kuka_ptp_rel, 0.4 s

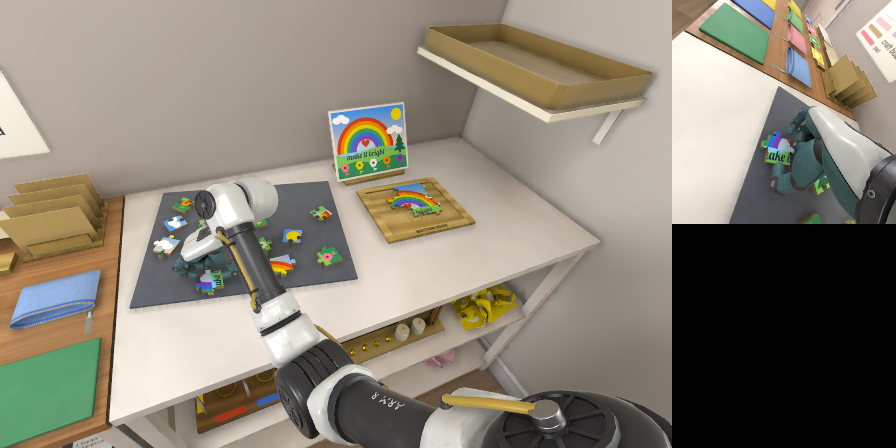R joints 41 -5 87 27 -99 -47, 584 -107 24, 0 0 -100, 52 85 0, 31, tips 16 15 108, 16 79 109, 6 43 74, -10 40 66, -22 39 60. Torso joints 275. Base. Head -35 38. Camera 108 -52 579, 58 -45 -68, -58 -81 5

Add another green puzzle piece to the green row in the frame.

PTP_REL {A1 -1.01, A2 0.18, A3 -1.78, A4 -0.01, A5 2.45, A6 -1.35}
GRIP(31.6)
